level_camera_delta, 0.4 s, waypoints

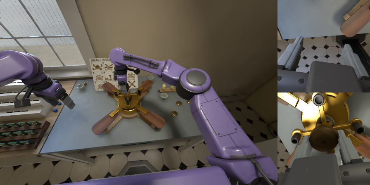R -92 427 422, 1 100 -1, -10 1 99, 54. L -359 365 252, 0 100 0, 99 0 -17, 79. Base. Camera 676, 0 75 67, 100 0 0

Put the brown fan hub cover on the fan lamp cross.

R491503501501500501490 L501500500 B500500500
